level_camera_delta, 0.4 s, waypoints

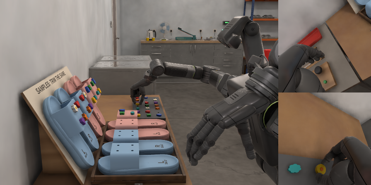R -8 407 1439, 0 100 0, -91 0 41, 9, tips 15 30 124, 15 63 126, 7 44 67, -9 40 59, -21 40 53. L 162 246 494, 0 100 0, 100 0 2, 96, tips 15 12 123, 21 -106 124, 4 -106 125, -13 -107 122, -28 -104 102. Base. Camera 432, 0 24 97, 100 0 0

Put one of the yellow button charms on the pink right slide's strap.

R496455448500500500491t501508498i501492498m500500498r500501499l500501499 L500500500 B500500500
